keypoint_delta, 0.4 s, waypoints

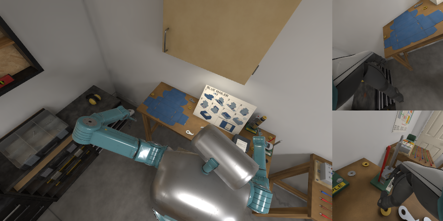R 802 1086 439, 16 91 37, 92 0 -40, 27, tips 16 18 107, 16 76 108, 6 43 74. L -216 958 557, -2 98 -17, -11 -17 -98, 96, tips 15 12 123, 21 -106 124, 4 -106 125. Base. Camera 1149, 3 82 57, 100 -4 0

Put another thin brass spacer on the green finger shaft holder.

R497500473457499491455500531t500500500i500500500m500500499 L500499499500501501500501501 B500500500
